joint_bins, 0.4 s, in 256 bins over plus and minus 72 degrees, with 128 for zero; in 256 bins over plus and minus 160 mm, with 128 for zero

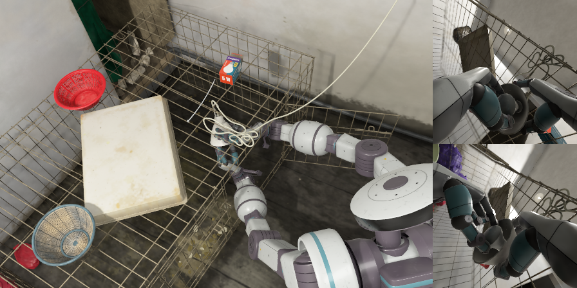R joints 111 -3 -90 40 21 58 -16, 946 359 494, 57 82 4, -72 48 50, 83, tips 21 8 153, 29 116 154, 6 106 155. L joints 75 12 -15 43 42 93 37, 912 366 446, 73 -2 68, 50 -67 -55, 34, tips 20 -19 153, 21 -93 155, 8 -54 83. Torso joints 9. Camera -93 420 1975, 55 -1 -84, -18 -98 -11

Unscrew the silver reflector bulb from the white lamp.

128 128 128 128 128 128 128 145 128 128 128 128 128 128 128 128 128 123 132 120 141 145 106 195 40 128 128 128 128 128 128 128 127 126 129
